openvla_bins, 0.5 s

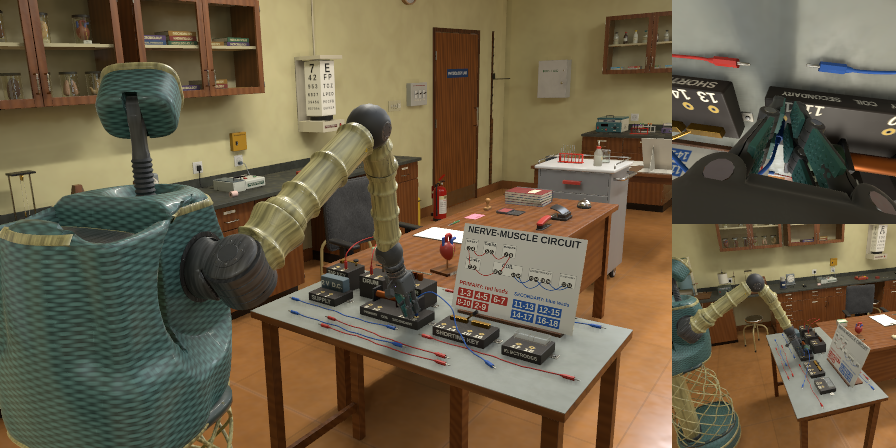R 245 281 1947, 34 83 43, -61 -16 78, 11. Base. Camera 817, -4 -97 -24

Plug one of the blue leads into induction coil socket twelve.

128 135 130 121 125 138 0 128 128 128
